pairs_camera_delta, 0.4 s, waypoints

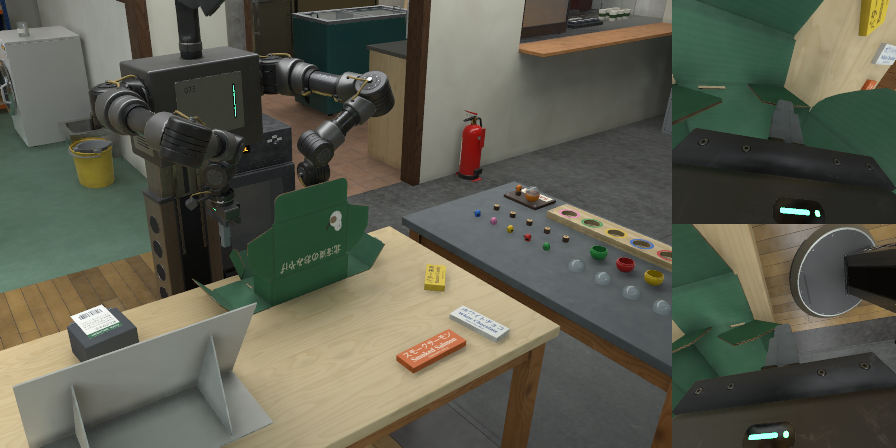R -308 50 1753, 0 90 44, -60 -35 72, 0. L 2 51 1765, 31 95 1, 52 -16 -84, 0. Base. Camera 916, 0 -90 -44

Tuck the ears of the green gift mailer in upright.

R: position x=+2 y=+1 z=-1 rotation rx=+0.0 ry=+0.0 rz=+0.1 | L: position x=+1 y=+4 z=+1 rotation rx=+0.3 ry=-0.1 rz=-0.1 | base forward=+0 left=+0 turn_left=+0.0
